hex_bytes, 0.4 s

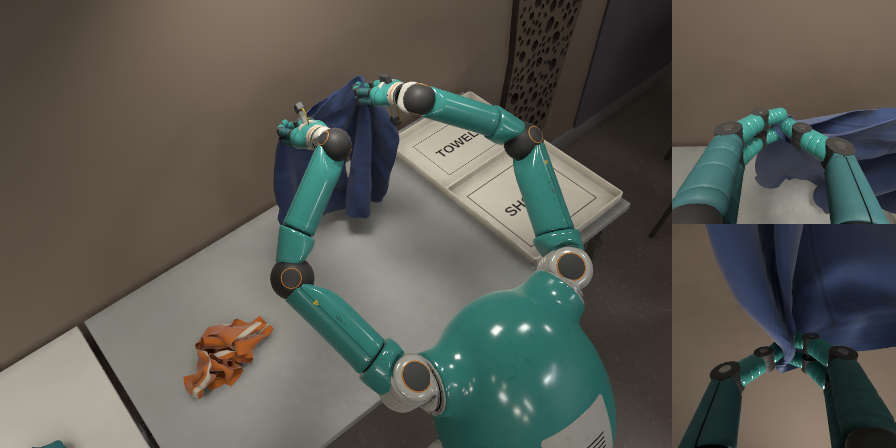R -7 1071 1327, -53 41 74, -81 0 -58, 0, tips 0 -6 142, 12 8 145, -12 8 145. L -191 1075 1200, -51 42 75, 83 0 56, 0, tips 0 4 142, 12 -5 144, -12 -7 144. Base. Camera 2367, -6 77 63, 100 7 0

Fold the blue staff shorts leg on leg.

8E87929FB8037CA7FBFFF80080080080080080080080080070E867A088018527E9FFF800800800800800800800800800800800800
